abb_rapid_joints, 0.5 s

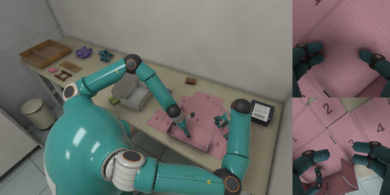R joints 74 64 -36 84 -97 99 -46, 561 -309 92, 5 13 -99, -19 -97 -14, 35, tips 0 -27 129, 12 26 131, -12 26 131. L joints 139 8 -123 88 -83 37 -11, 477 -146 15, 37 -12 -92, -44 -89 -6, 60, tips 0 39 137, 12 -38 139, -12 -38 138. Torso joints 438. Base. Camera 19 -471 855, 38 59 -71, 78 -61 -10
T_ROB_R: MoveAbsJ [74.0,64.1,-35.6,84.3,-97.1,98.9,-46.5], vmax, fine, tool0;
T_ROB_R: g_MoveTo 35.4;
T_ROB_R: Set_thumb [0.0,-26.9,129.4];
T_ROB_R: Set_index [11.5,25.6,130.8];
T_ROB_R: Set_middle [-11.5,25.6,130.8];
T_ROB_L: MoveAbsJ [138.9,8.4,-122.6,87.5,-82.7,37.1,-11.1], vmax, fine, tool0;
T_ROB_L: g_MoveTo 59.8;
T_ROB_L: Set_thumb [0.0,38.8,136.8];
T_ROB_L: Set_index [11.5,-38.3,138.8];
T_ROB_L: Set_middle [-11.5,-37.9,138.4];
Set_torso [437.6];
Set_base [0.0,0.0,0.0];

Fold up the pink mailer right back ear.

T_ROB_R: MoveAbsJ [80.6,54.5,-41.0,62.2,-98.8,97.6,-79.0], vmax, fine, tool0;
T_ROB_R: g_MoveTo 35.7;
T_ROB_R: Set_thumb [0.0,-26.4,129.5];
T_ROB_R: Set_index [11.5,25.8,130.9];
T_ROB_R: Set_middle [-11.5,25.9,130.9];
T_ROB_L: MoveAbsJ [138.3,7.7,-123.1,87.0,-83.0,37.1,-10.9], vmax, fine, tool0;
T_ROB_L: g_MoveTo 63.9;
T_ROB_L: Set_thumb [0.0,42.2,138.8];
T_ROB_L: Set_index [11.5,-38.2,138.9];
T_ROB_L: Set_middle [-11.5,-39.3,139.5];
Set_base [0.2,-0.2,0.0];
